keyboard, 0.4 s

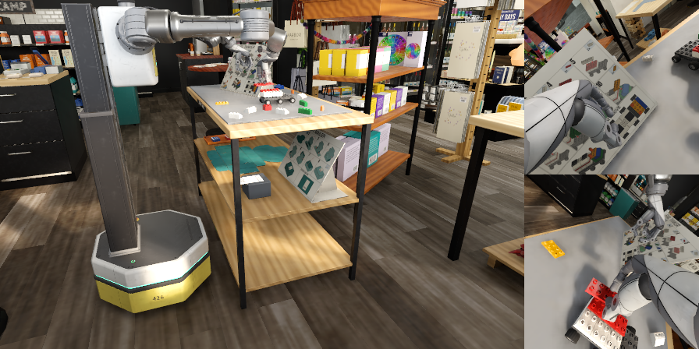R 4 211 1693, 0 100 0, -45 0 89, 4, tips 17 37 123, 18 68 124, 7 48 71, -11 45 63. L -105 177 1950, 0 100 0, -95 0 -32, 5, tips 17 -35 122, 18 -66 124, 7 -47 80, -11 -43 71. Base. Camera 1167, -1 38 92, 100 2 0

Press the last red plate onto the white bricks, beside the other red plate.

R> d34 f6 s31 e7 x4 ring 0 1 -1 L> x1
